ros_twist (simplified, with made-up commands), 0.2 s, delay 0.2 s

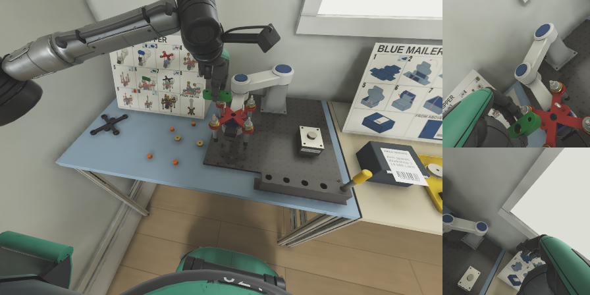R 478 -213 498, 0 -1 -100, 100 0 0, 96, tips 15 -12 123, 21 106 124, 4 106 125, -13 107 122, -28 104 102. L 504 104 226, 0 10 -99, -100 1 0, 19, tips 15 -29 124, 24 -63 125, 6 -63 125, -10 -42 56, -22 -42 51. Base. Head 11 45. Camera 139 16 482, 59 14 -80, 19 -98 -3

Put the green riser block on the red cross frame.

right_twist: {linear: {x: 0.000, y: 0.000, z: 0.000}, angular: {x: 0.00, y: 0.00, z: 0.00}}
right_gripper: {position: 0.096}
right_thumb: {thumb_x: 0.000, thumb_y: 0.000, thumb_z: 0.000}
right_index: {index_x: 0.000, index_y: 0.000, index_z: 0.000}
right_middle: {middle_x: 0.000, middle_y: 0.000, middle_z: 0.000}
right_ring: {ring_x: 0.000, ring_y: 0.000, ring_z: 0.000}
right_little: {little_x: 0.000, little_y: 0.000, little_z: 0.000}
left_twist: {linear: {x: 0.012, y: -0.039, z: -0.056}, angular: {x: -0.02, y: -0.02, z: 0.04}}
left_gripper: {position: 0.004}
left_thumb: {thumb_x: 0.000, thumb_y: 0.000, thumb_z: 0.000}
left_index: {index_x: 0.000, index_y: 0.000, index_z: 0.000}
left_middle: {middle_x: 0.000, middle_y: 0.000, middle_z: 0.000}
left_ring: {ring_x: 0.000, ring_y: 0.000, ring_z: 0.000}
left_little: {little_x: 0.000, little_y: 0.000, little_z: 0.000}
cmd_vel: {linear: {x: 0.000, y: 0.000}, angular: {z: 0.00}}
head: {pan: 0.00, tilt: 0.00}
